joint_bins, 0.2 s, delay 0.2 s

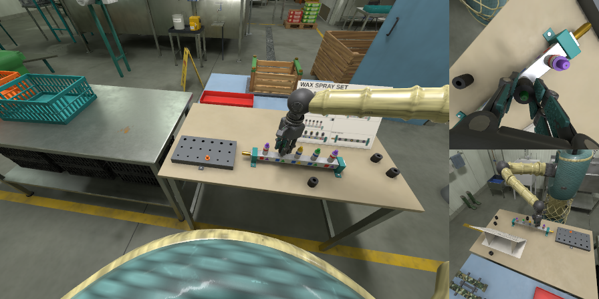R joints 112 45 61 115 99 72 123, 665 -169 71, 0 0 -100, 85 52 0, 31. Torso joints 641. Base. Camera 128 11 618, 66 10 -74, 15 -99 0

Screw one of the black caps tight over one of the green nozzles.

127 128 129 127 128 128 168 46 128 128 128 128
